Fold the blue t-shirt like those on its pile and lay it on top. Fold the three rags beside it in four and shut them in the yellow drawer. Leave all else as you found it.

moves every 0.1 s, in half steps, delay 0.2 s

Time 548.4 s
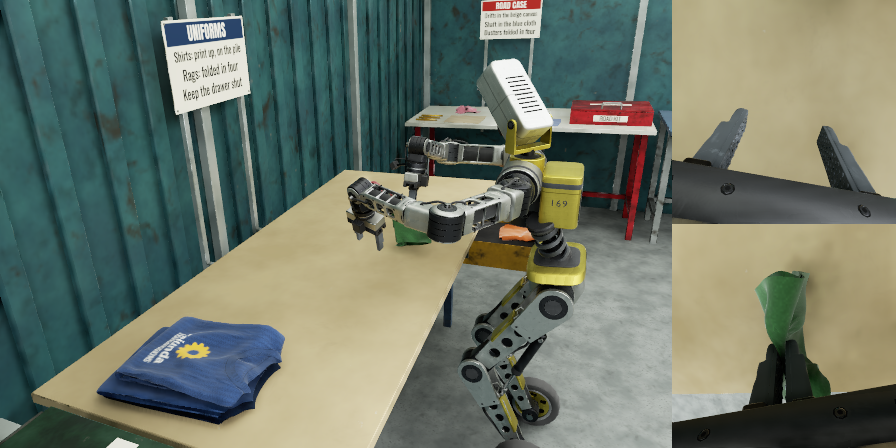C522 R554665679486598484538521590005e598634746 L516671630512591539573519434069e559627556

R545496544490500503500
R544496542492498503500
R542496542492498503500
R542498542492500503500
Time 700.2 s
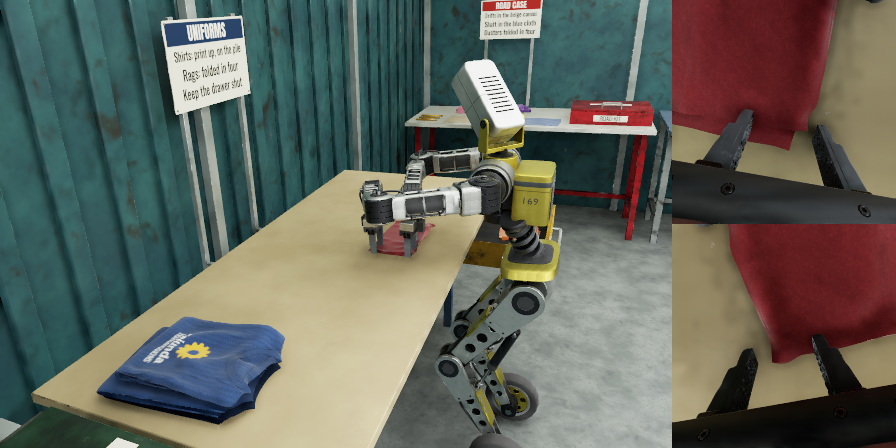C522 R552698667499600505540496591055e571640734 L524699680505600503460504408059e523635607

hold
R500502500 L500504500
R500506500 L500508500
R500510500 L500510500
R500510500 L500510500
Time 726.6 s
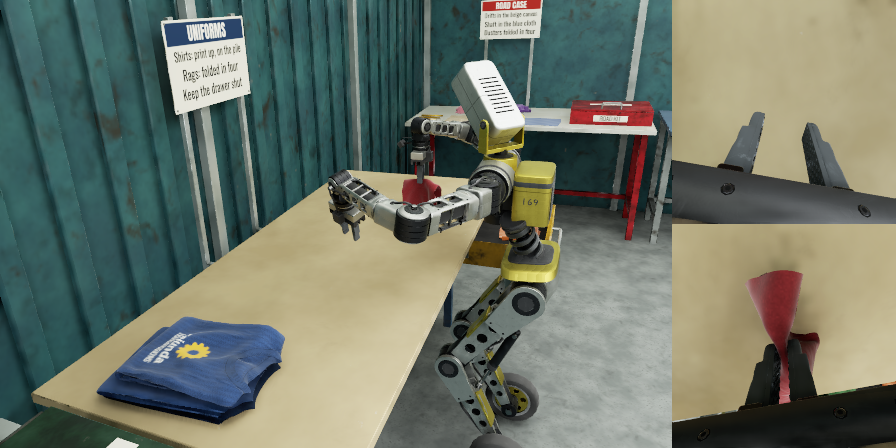C522 R572662747500600500541500591010e630625787 L502669642511592537566521428039e539631565

hold
hold
hold
hold
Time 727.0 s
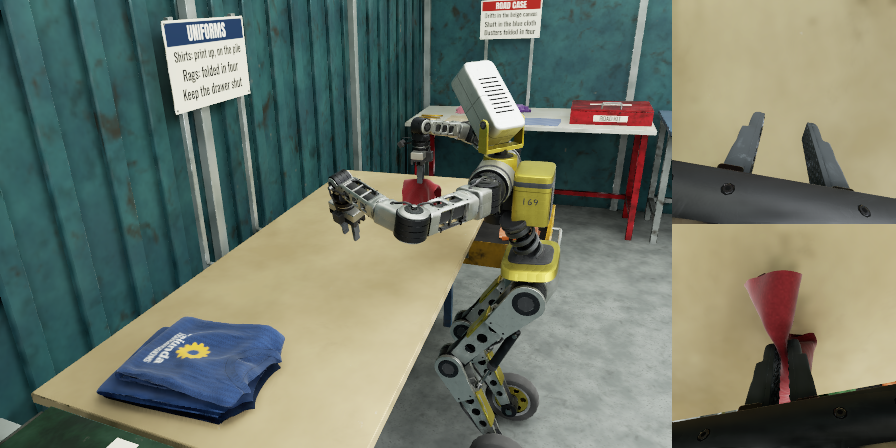C522 R572662747500600500541500591010e630625787 L502669642511592537566521428039e539631565

hold
hold
hold
hold
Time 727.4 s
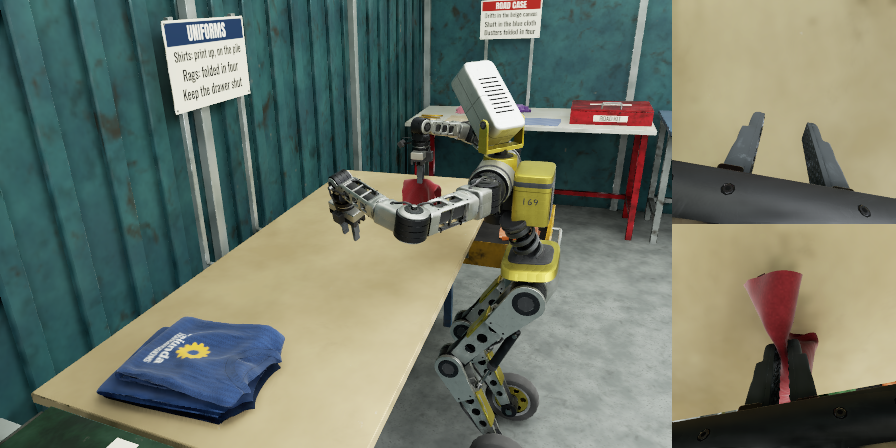C522 R572662747500600500541500591010e630625787 L502669642511592537566521428039e539631565

hold
hold
hold
hold
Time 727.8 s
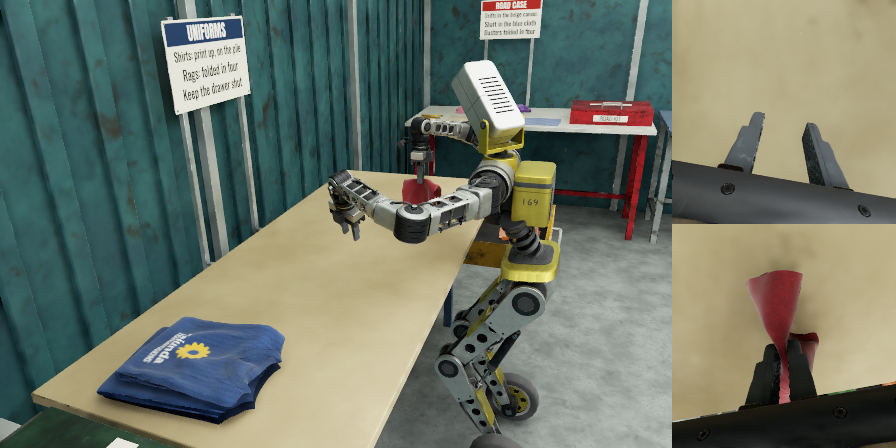C522 R572662747500600500541500591010e630625787 L502669642511592537566521428039e539631565

hold
B499500500
B490500500
B475500500
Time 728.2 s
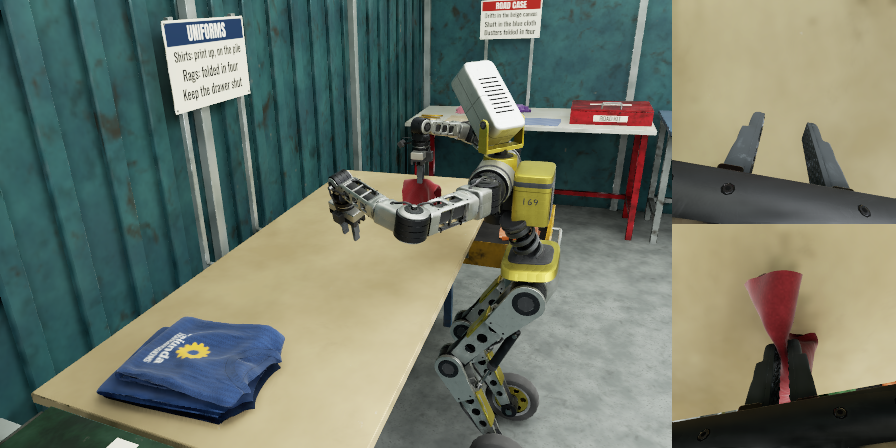C522 R573662747500600500541500591010e630625787 L502669641511592537566521428039e539631565

B462500500
B458500500
B463500499
B478500499
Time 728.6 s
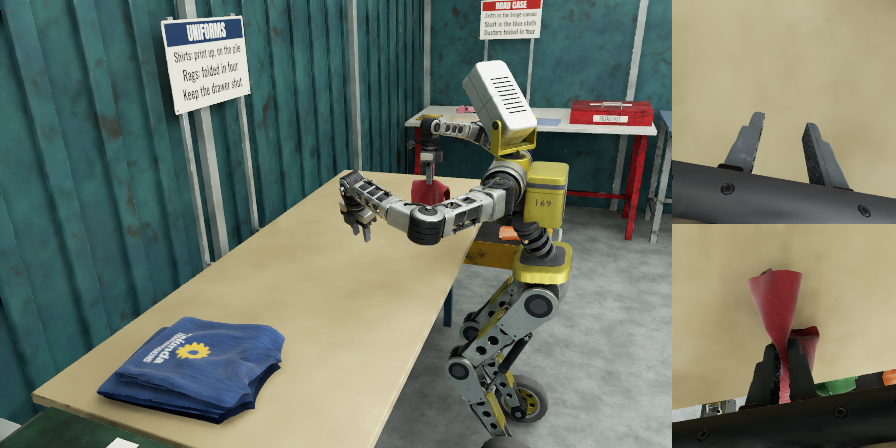C522 R585662741500600500541500591010e643625781 L515669636511592537566521428039e552631559

hold
hold
hold
hold
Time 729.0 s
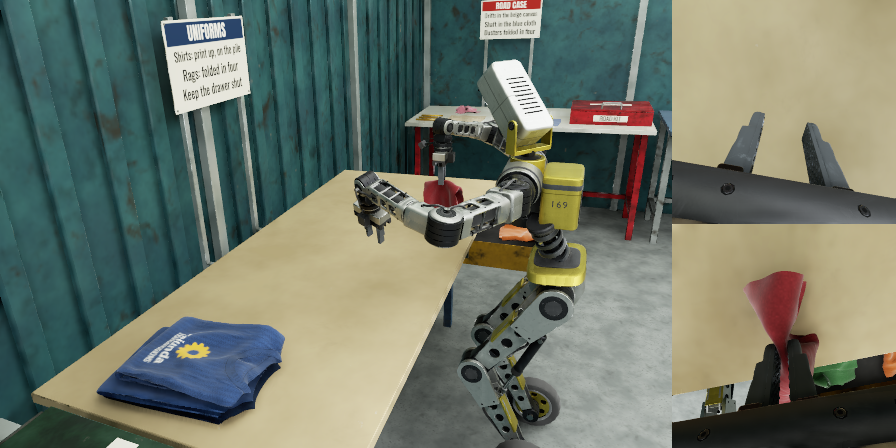C522 R590662739500600500541500591010e648625779 L519669634511592537566521428039e557631557

hold
hold
hold
hold
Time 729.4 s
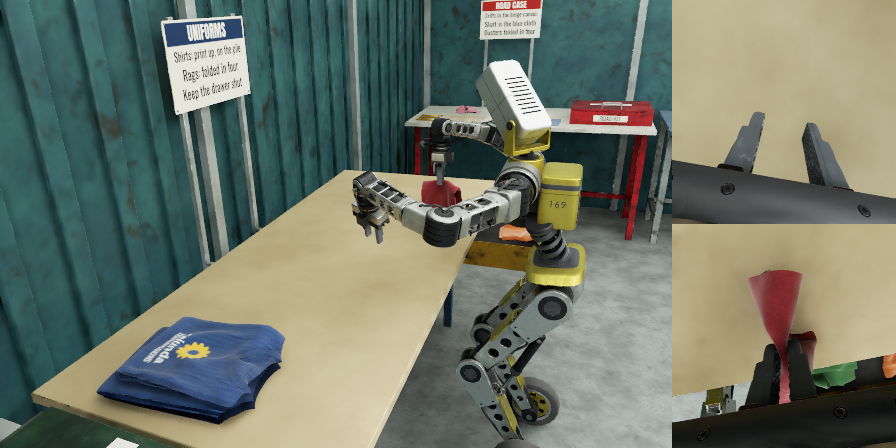C522 R590662739500600500541500591010e648625779 L519669634511592537566521428039e557631557

R518500518
R536498535
R544498542
R542498542
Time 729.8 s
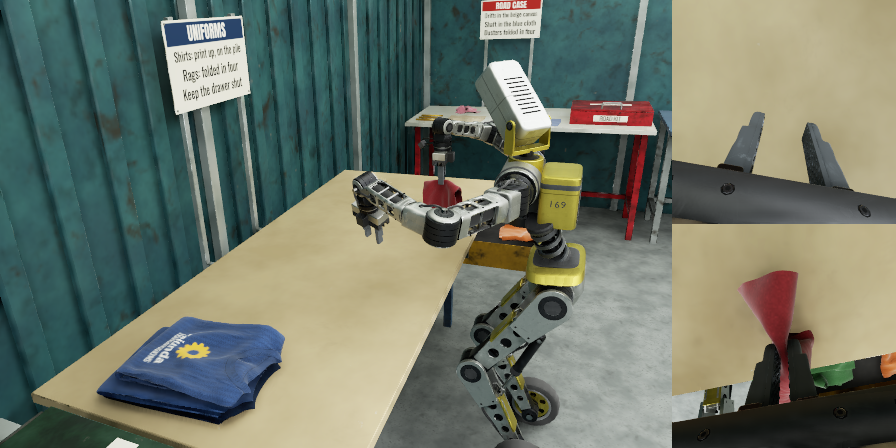C522 R594662743500600500541500591010e653626780 L519669634511592537566521428039e557631557

R540498542
R542498542
R542500542
R542500542
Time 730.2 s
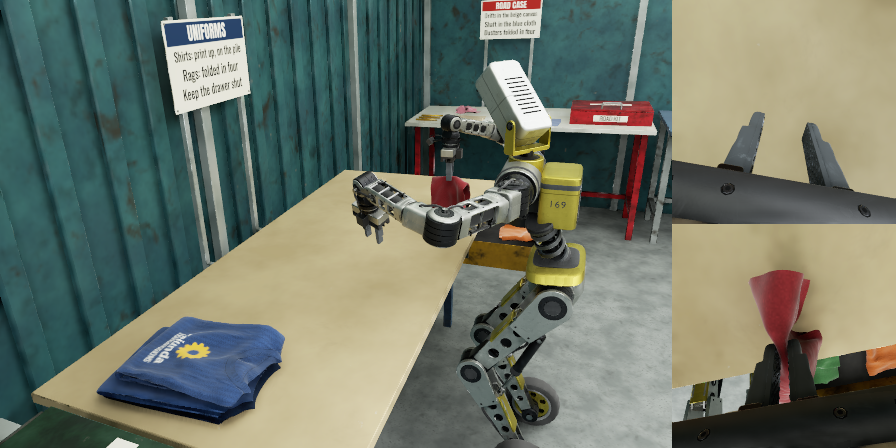C522 R603662752500600500541500591010e667628780 L519669634511592537566521428039e557631557

R542498542
R542498542
R540498542
R541498544
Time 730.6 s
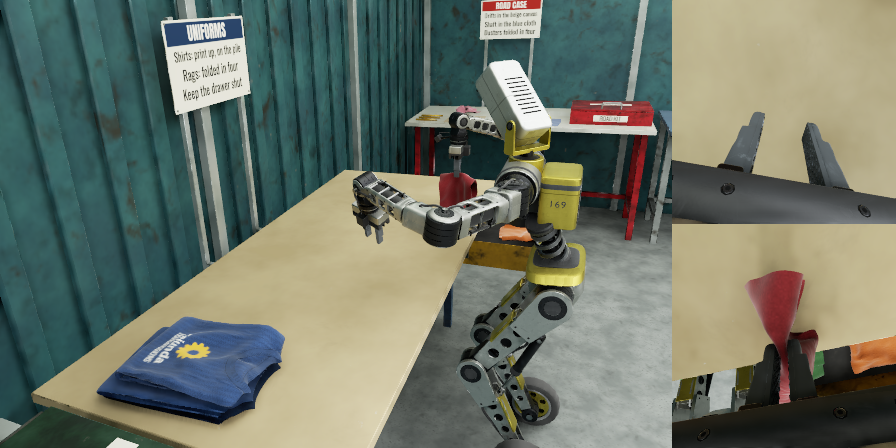C522 R612662761500600500541500591010e679629778 L519669634511592537566521428039e557631557

R543498544500498500500
R544498542
R544500538
R546502534
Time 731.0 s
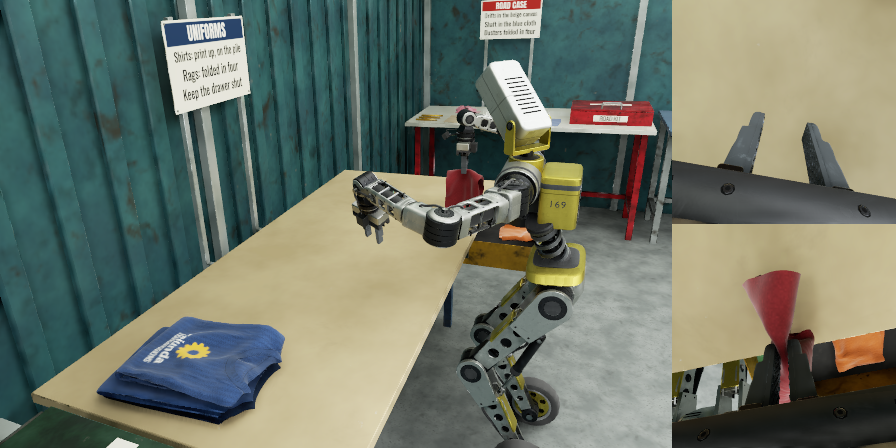C522 R622661770500600500540500592010e690630774 L519669634511592537566521428039e557631557

R547502531
R549500531
R549500531e538510478
R549502531e536510478
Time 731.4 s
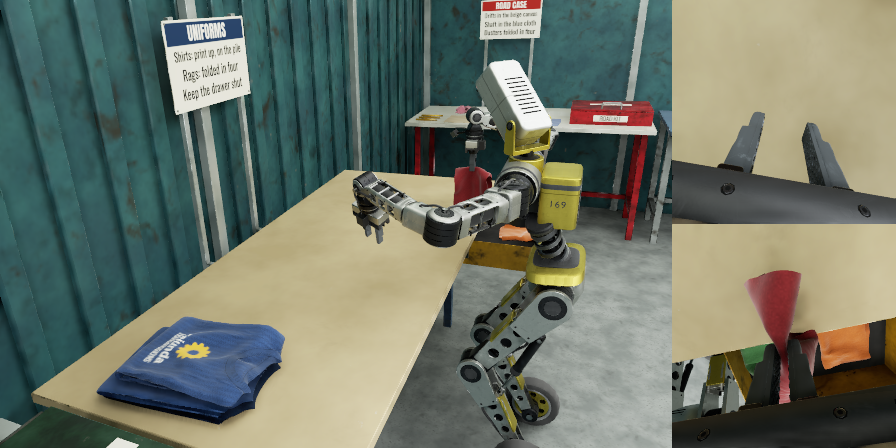C522 R632661777500600500540500592010e700630769 L519669634511592537566521428039e557631557

R548502533e534502477
R548502533e535488472
R549502531
R549502531
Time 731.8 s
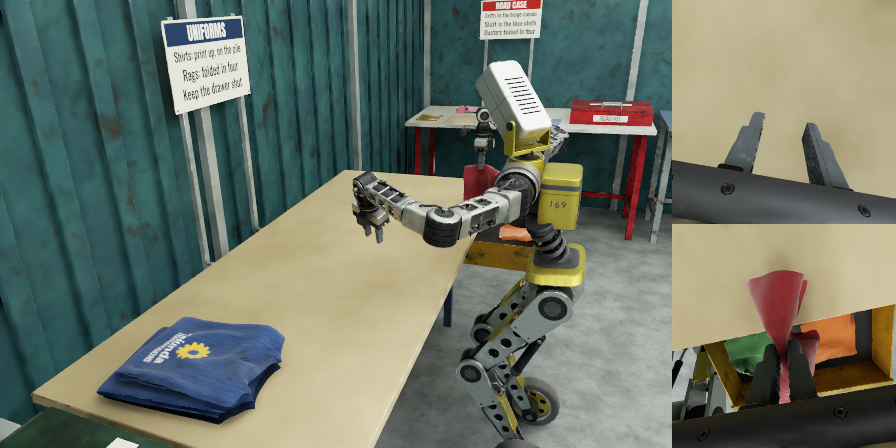C522 R642662785500600500540500592010e707631763 L519669634511592537566521428039e557630557

R548502533e531462467
R548500533e531444465
R549498531e523456470
R547500531e520482476
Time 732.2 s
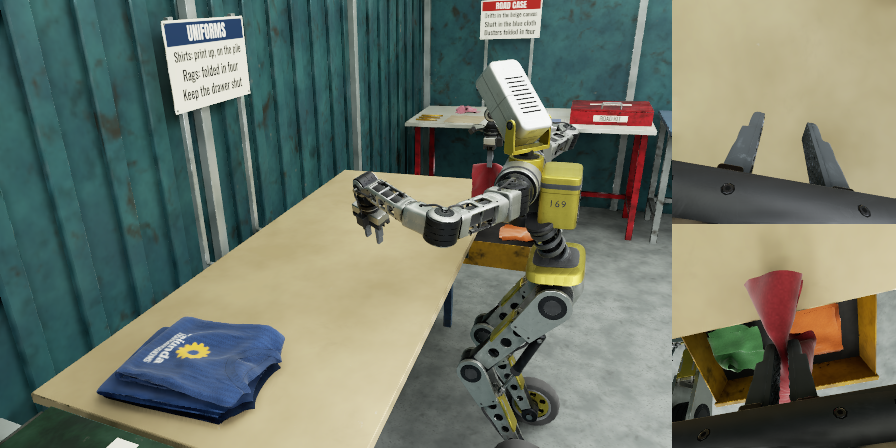C522 R653662791500600500540500592010e714624757 L519669634511592537566521428039e557631557

R548502533e514492482
R549502531e513498485
R555506525
R558510520
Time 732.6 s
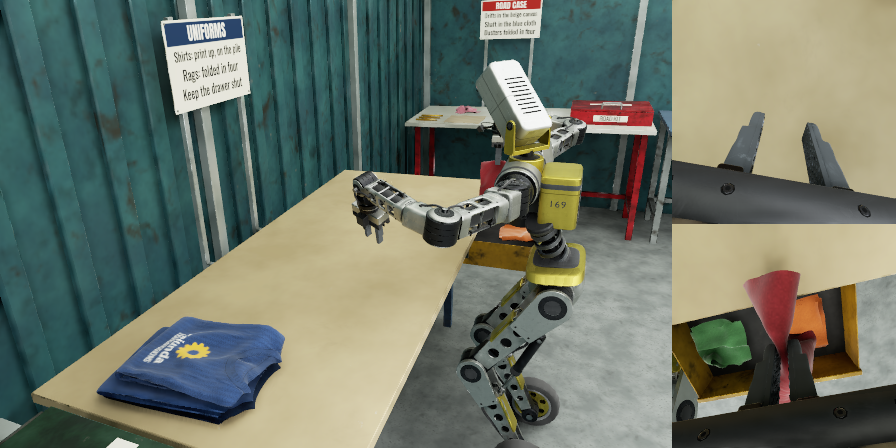C522 R664662798500600500540500592010e718622752 L519669634511592537566521428039e557631557

R560510518
R562512518
R562512516
R560510516
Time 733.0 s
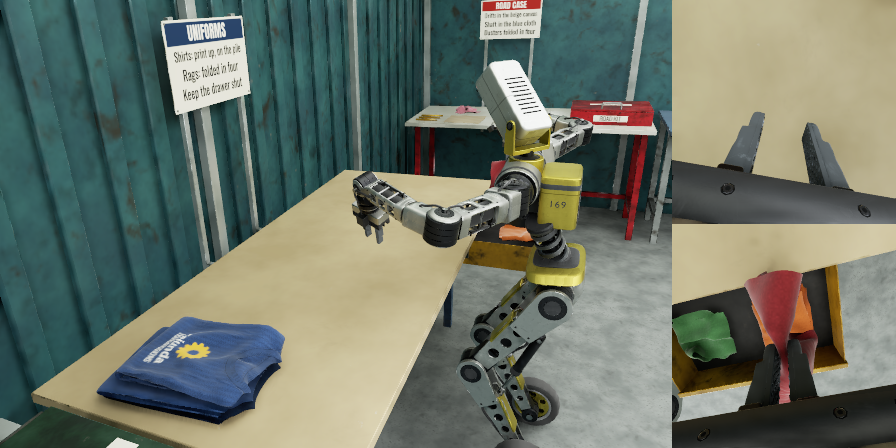C522 R677665802500600500540500592010e722621747 L519669634511592537566521428039e557631557

R560510518
R556510517
R535508511
R512502503
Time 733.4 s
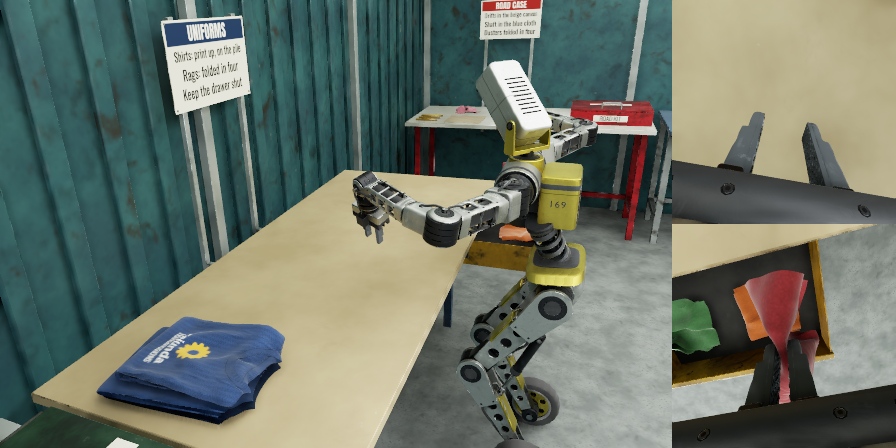C522 R690667806499600500540501592010e724621743 L519669634511592537566521428039e557631557

hold
hold
R500500500
hold
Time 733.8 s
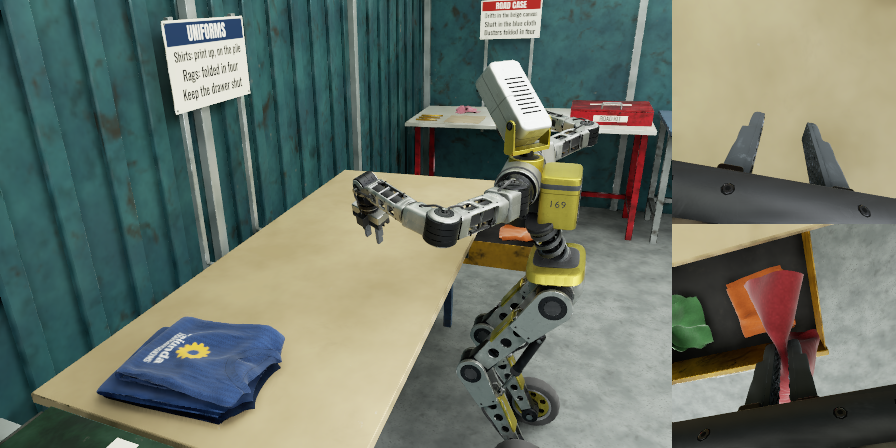C522 R691667806500600500540500592010e724621743 L519669634511592537566521428039e557631557

hold
hold
hold
hold
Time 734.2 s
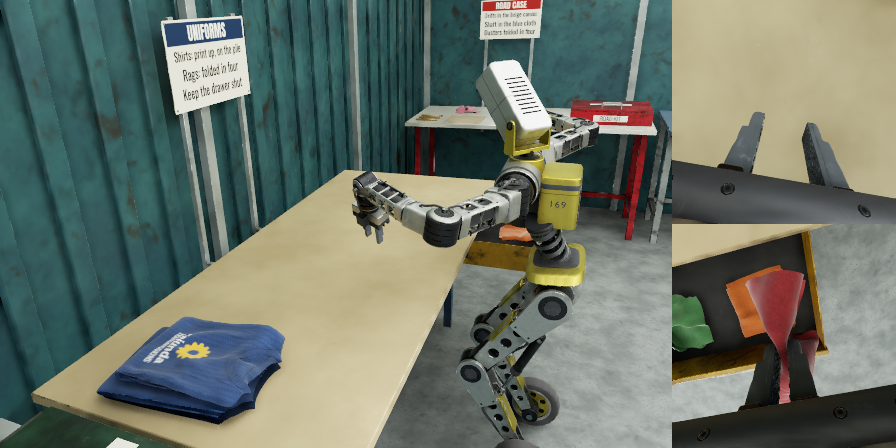C522 R691667806500600500540500592010e724621743 L519669634511592537566521428039e557631557

hold
hold
hold
hold
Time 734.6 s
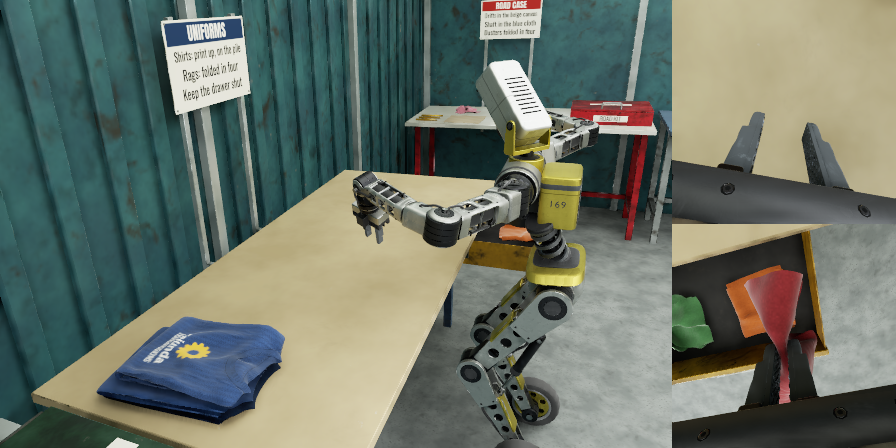C522 R691667806500600500540500592010e724621743 L519669634511592537566521428039e557631557

hold
hold
hold
hold
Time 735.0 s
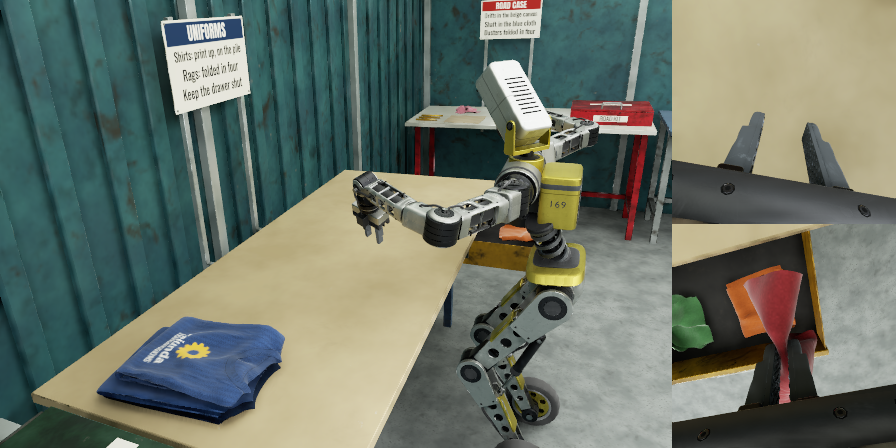C522 R691667806500600500540500592010e724621743 L519669634511592537566521428039e557631557

hold
hold
hold
hold
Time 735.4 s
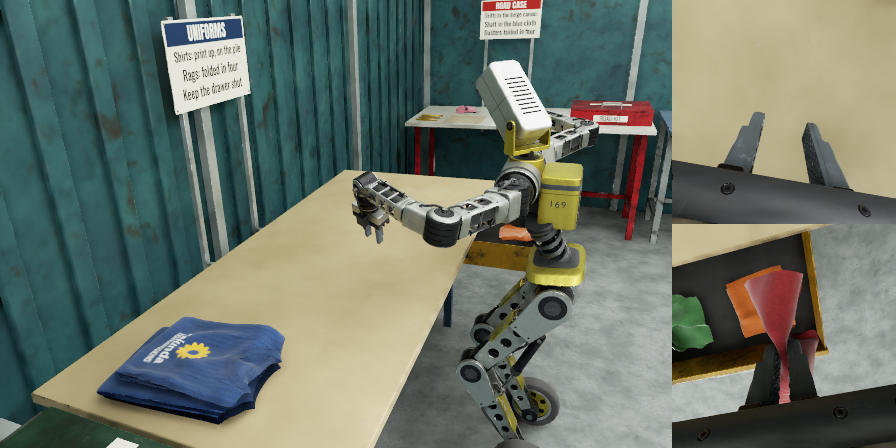C522 R691667806500600500540500592010e724621743 L519669634511592537566521428039e557631557

hold
hold
hold
hold
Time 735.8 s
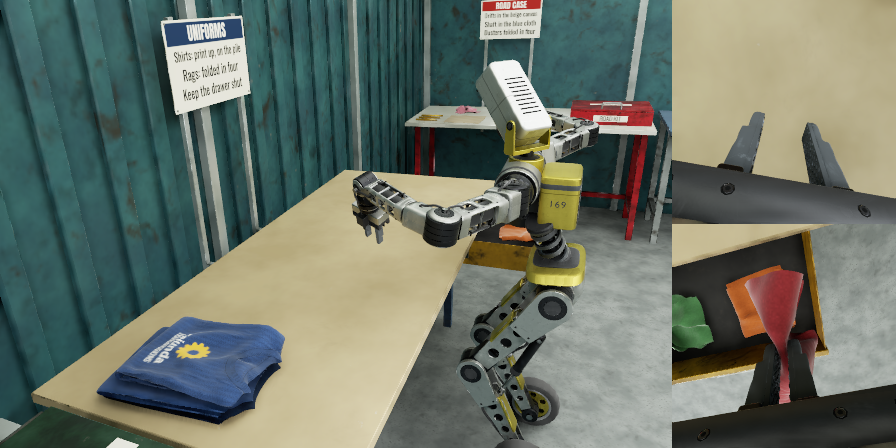C522 R691667806500600500540500592010e724621743 L519669634511592537566521428039e557631557

hold
hold
hold
hold
hold
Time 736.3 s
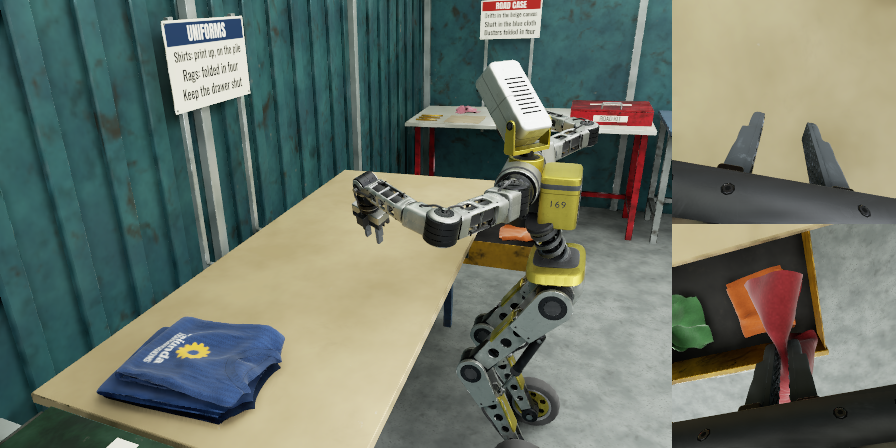C522 R691667806500600500540500592010e724621743 L519669634511592537566521428039e557631557

hold
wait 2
R500516502
R502532502
R502538504
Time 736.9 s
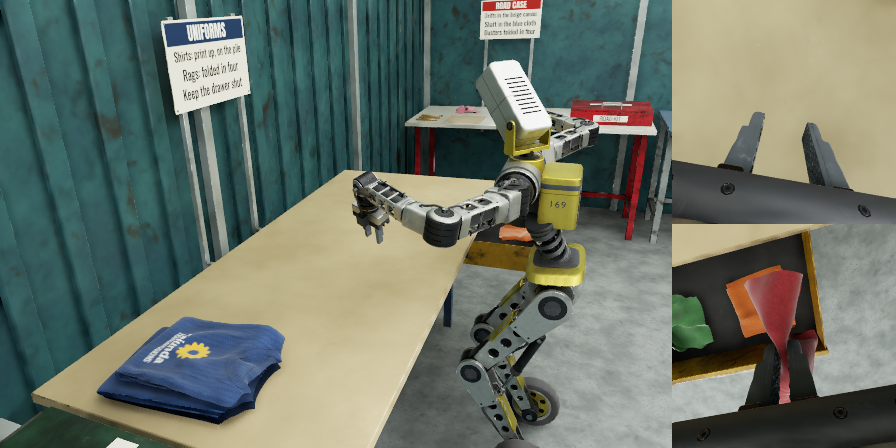C522 R691668806500600500540500592010e724622743 L519669634511592537566521428039e557631557

R504536504
R504536502
R502538502
R502538504
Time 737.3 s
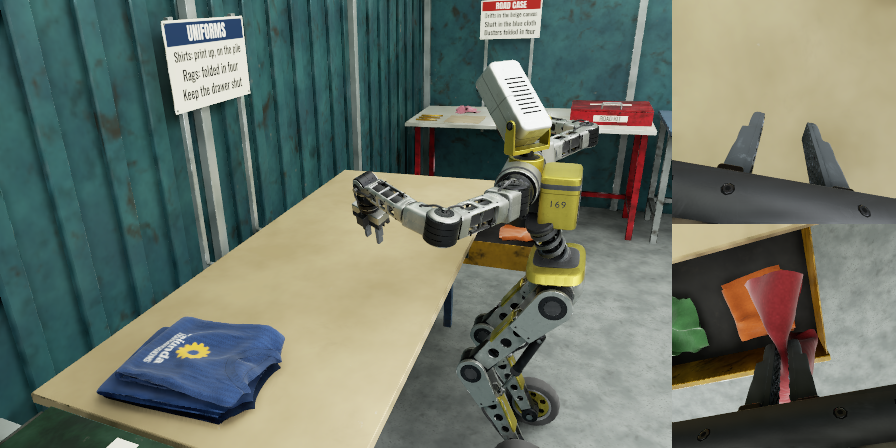C522 R692676807500600500540500592010e725623743 L519669634511592537566521428039e557631557

R504536504
R504536504
R502536502e500514502
R502536502e500516502
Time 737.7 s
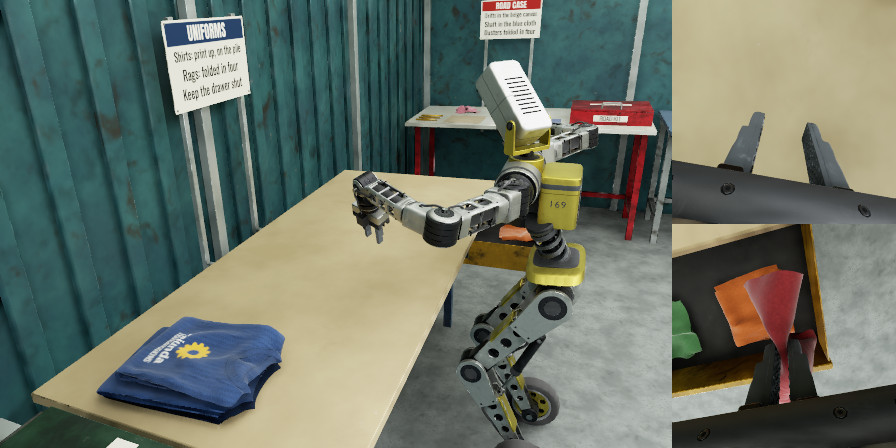C522 R693684808500600500540500592010e724625743 L519669634511592537566521428039e557631557

R502536504
R504538504
R504538502
R504536502
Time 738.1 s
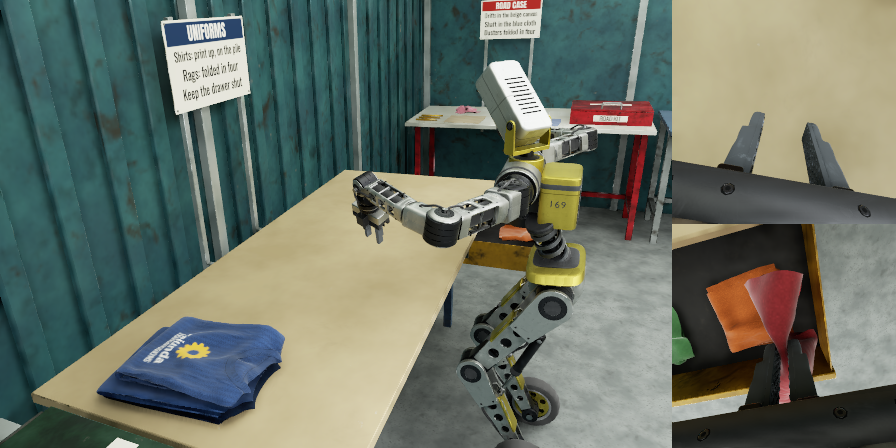C522 R693692808500600500540500592010e724627744 L519669634511592537566521428039e557631557

R502536502
R500532500
R500528496
R499526494
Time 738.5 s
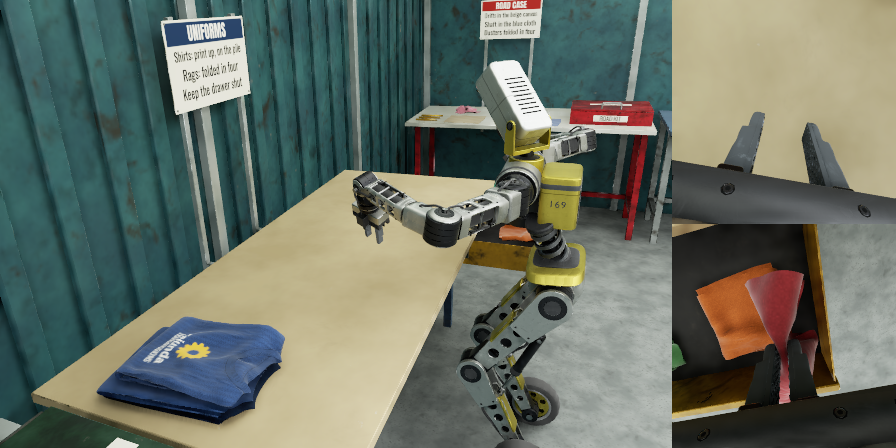C522 R694700809500600500540500592010e724629745 L519669634511592537566521428039e557631557

R497524494
R495522492504500498500
R493522487506500495500
R492520485508500497500
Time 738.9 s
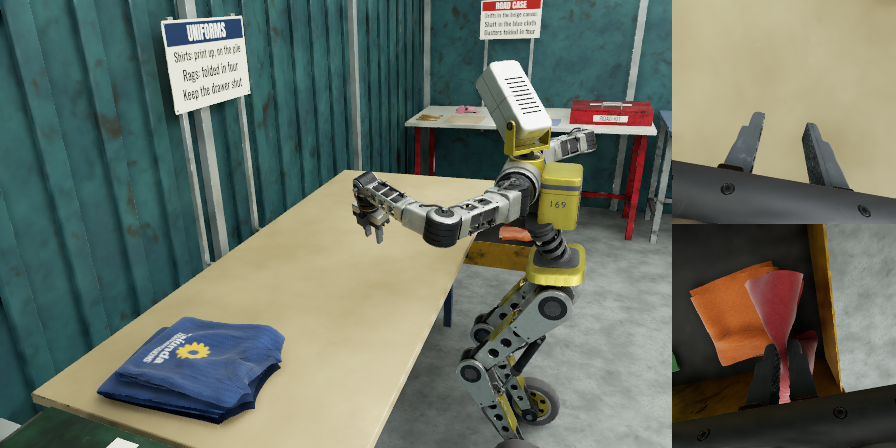C522 R694706807500600500540500592010e724630745 L519669634511592537566521428039e557631557

R494520484508500497500
R494520484506500497500
R494522482506500497500
R492522479510500497500e509504485
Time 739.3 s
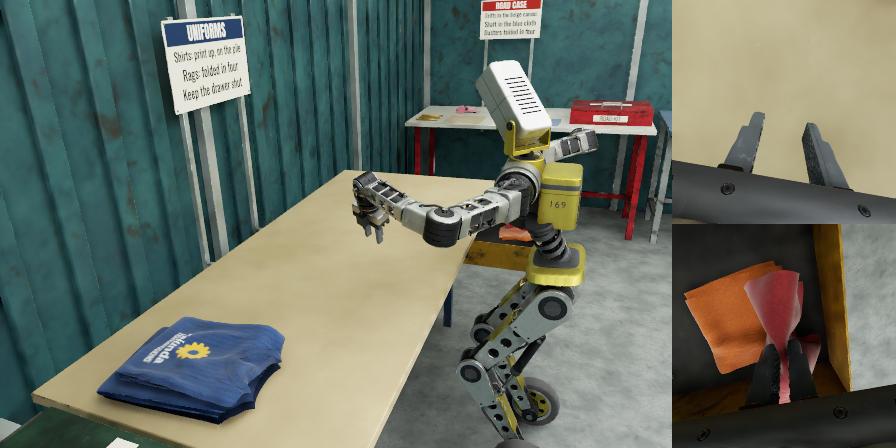C522 R692710804503600506540494591010e725629743 L519669634511592537566521428039e557631557

R489524475512500495500e510504483
R487524473512500495500
R487524473512500495500
R489526473512500495500
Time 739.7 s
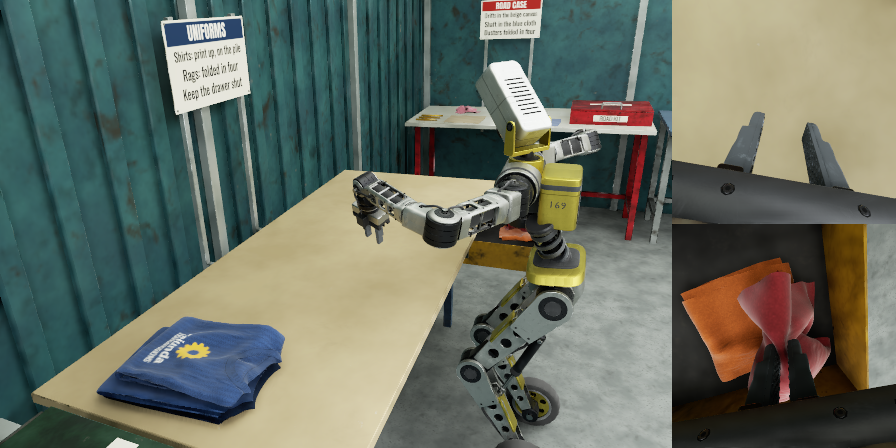C522 R690715799506599513540486591010e726630740 L519669634511592537566521428039e557631557

R489524473510500495500
R487524473510500495500
R487524473512500495500
R487522473512500497500
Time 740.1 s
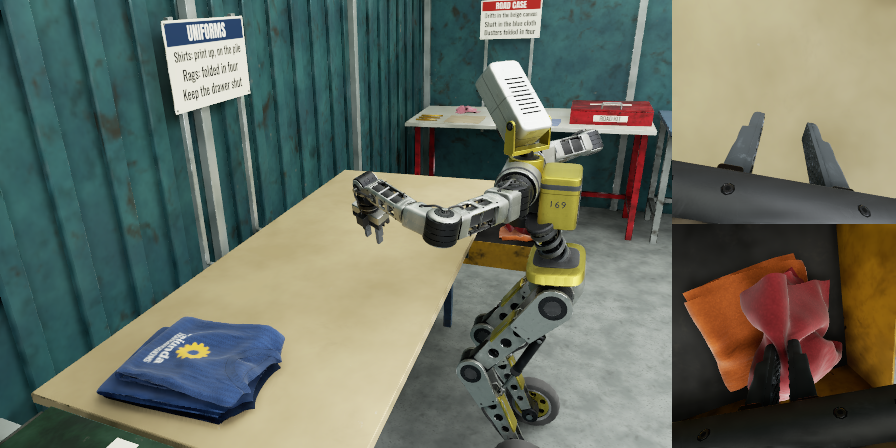C522 R688721794510597521539477589010e727630740 L519669634511592537566521428039e557631557

R487520475510500497500e503518494 Le498500500
R489520475510500495500
R489520475510500495500
R489520475510500497500
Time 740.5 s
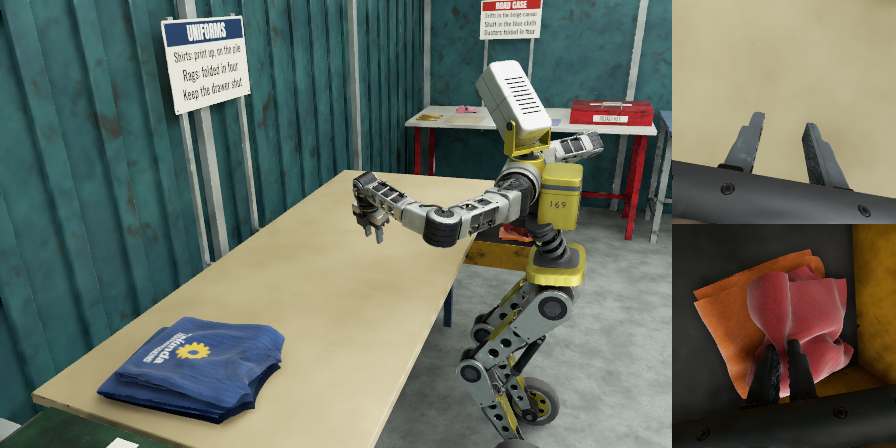C522 R685725788513595529538468587010e727633739 L519669634511592537566521428039e557631557

R489520475508500497500e495510509
R489522475508500495500e488506521
R490520477508500495500e486510521
R495512486506500497500e495508509
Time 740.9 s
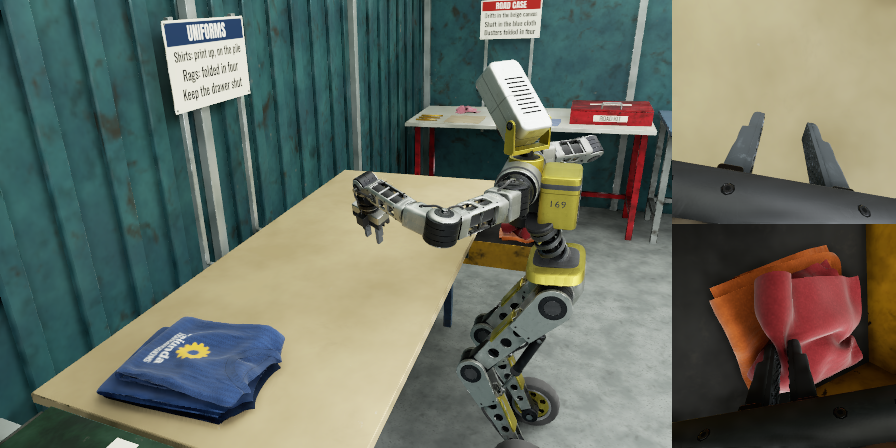C522 R683730783516592536537461584010e726636741 L519669634511592537566521428039e557631557

Re496502504
R500500498
hold
hold
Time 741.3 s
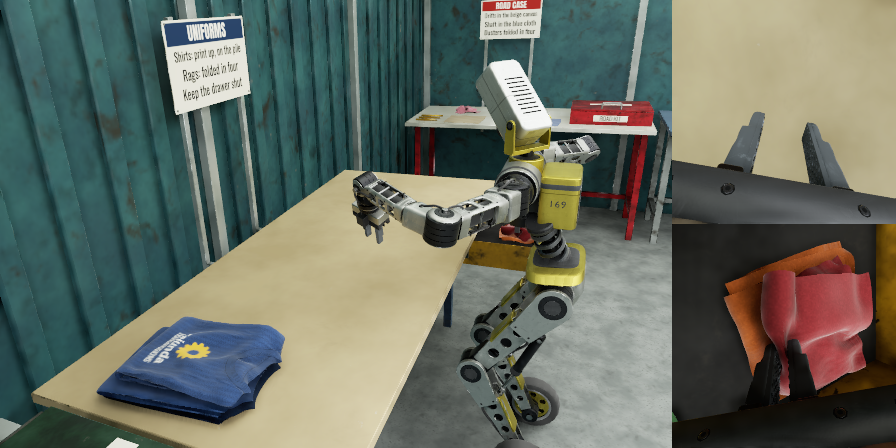C522 R681732780517591539537457583010e725636742 L519669634511592537566521428039e557631557

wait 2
R503488506494500503500
R505478512488500505500
R508472515486500505500
R506472516486500505500
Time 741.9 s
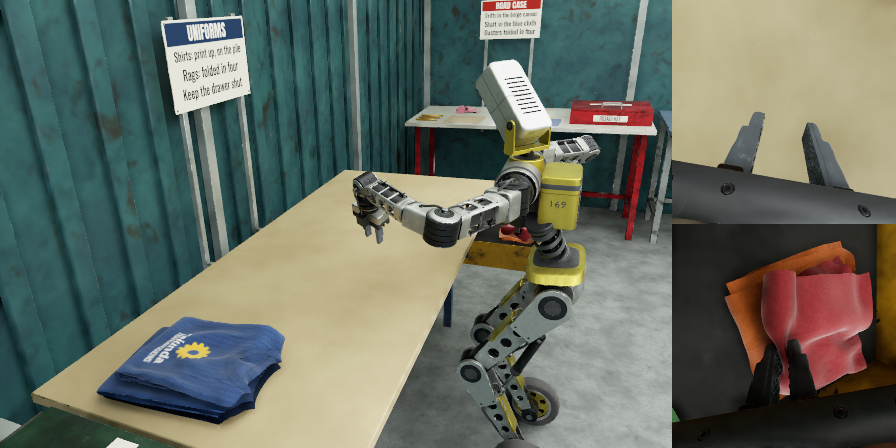C522 R682730781516592536537461584010e726633742 L519669634511592537566521428039e557631557

R506472516487500507500
R506472516487500507500e503476492
R505472514486500505500e503484492
R505472514486500505500
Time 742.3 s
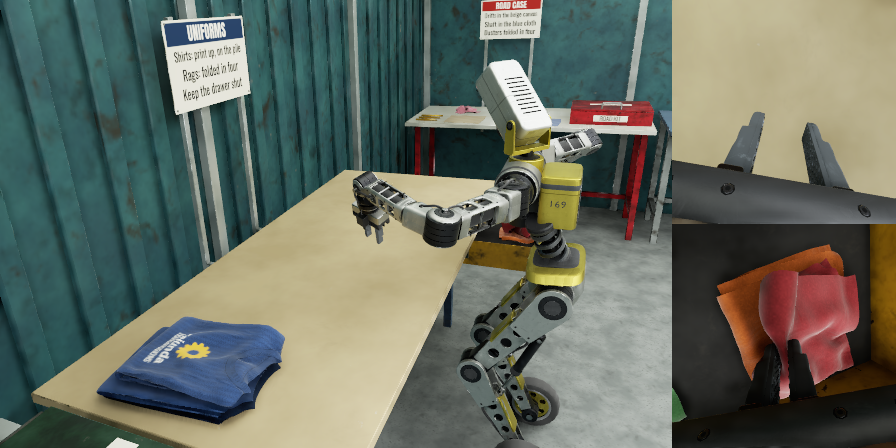C522 R683724784512596526539471587010e726627740 L519669634511592537566521428039e557631557

R506472516486500505500
R508474519488500505500
R508476519490500505500
R508476519490500505500
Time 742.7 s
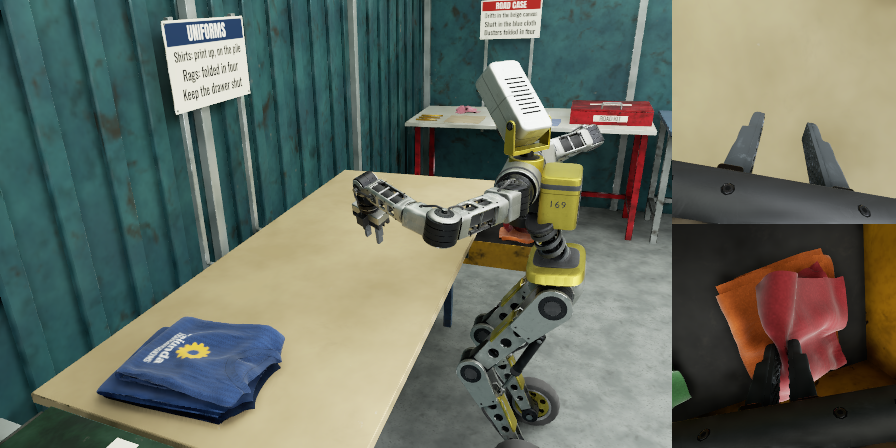C522 R684718787507598517540482590010e726624740 L519669634511592537566521428039e557631557

R508474519490500503500
R508474519490500503500
R506476520490500505500
R508476519488500505500
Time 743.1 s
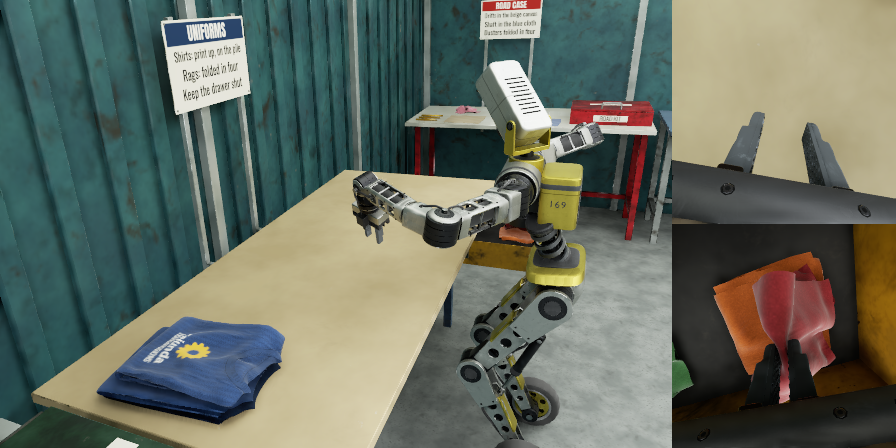C522 R686713792504599509540490591010e726623740 L519669634511592537566521428039e557631557

R508474519488500505500
R506474520490500503500
R508480521494500503500
R510484523e497512508
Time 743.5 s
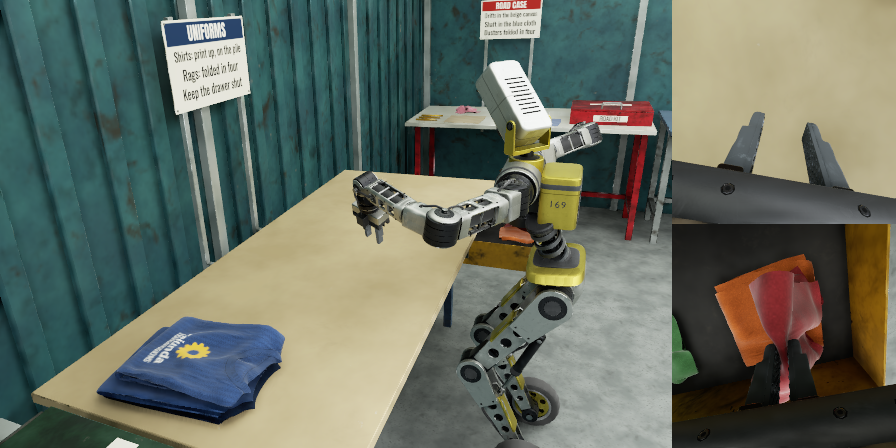C522 R688707796500600501541499591010e725623742 L519669634511592537566521428039e557631557

R511486525498500500500e495510511
R511486525498500500500
R510486523498500500500
R508486523
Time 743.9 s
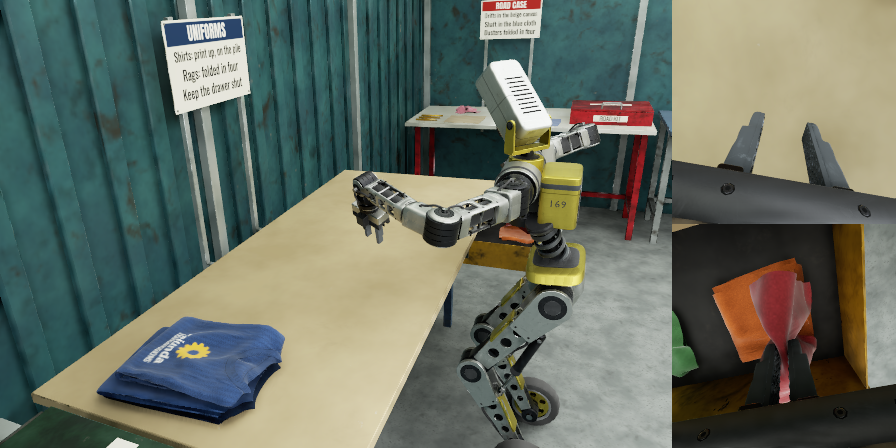C522 R690704801499600498541502591010e724624744 L519669634511592537566521428039e557631557

R510486523498500500500
R510488523
R508494523498500502500
R510502523
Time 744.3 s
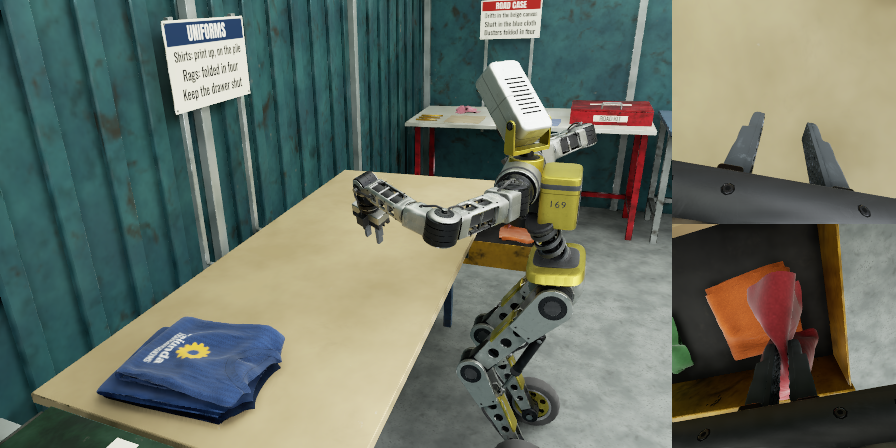C522 R692701806499600497541503591010e723624746 L519669634511592537566521428039e557631557

R510506521498500500500
R508506519498500500500
R503510510
R500516498
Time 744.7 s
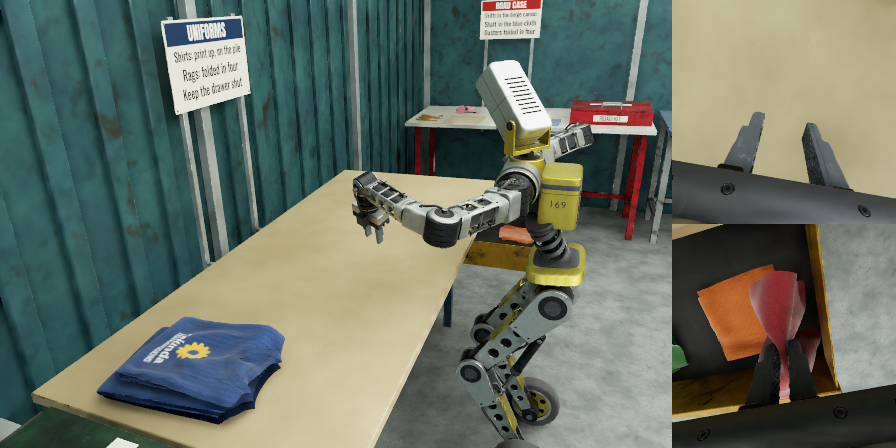C522 R694701811498600496541505591010e720625749 L519669634511592537566521428039e557631557

R497518492
R497518490
R494514482498500500500
R489510475
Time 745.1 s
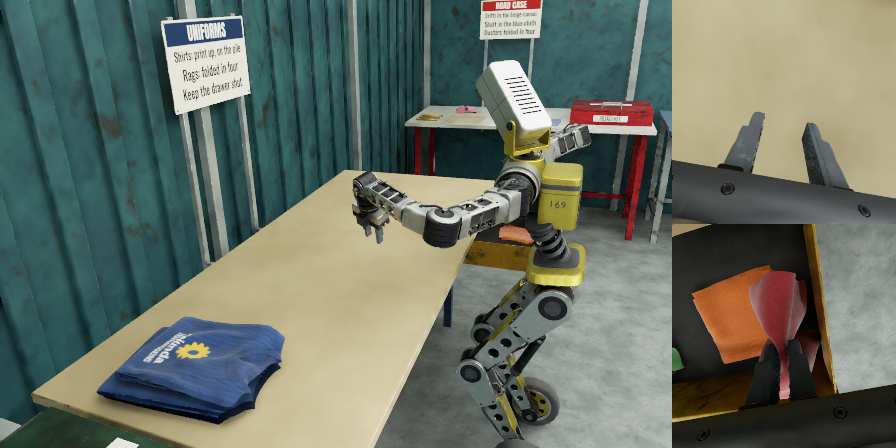C522 R694704811498600495541505591010e720626749 L519669634511592537566521428039e557631557

R487508469
R487508469498500500500
R487508469
R487510469498500502500
